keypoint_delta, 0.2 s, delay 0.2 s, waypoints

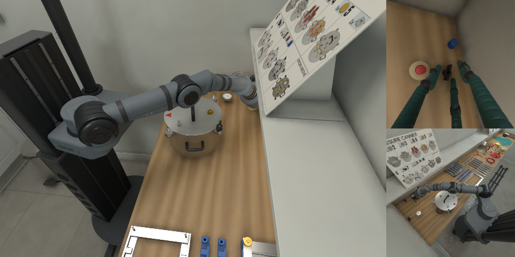R 336 680 789, 60 73 34, 63 -69 35, 50. Base. Camera 712, -3 72 70, 100 4 0

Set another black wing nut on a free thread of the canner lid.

R502501500497503498502496501 B500500500
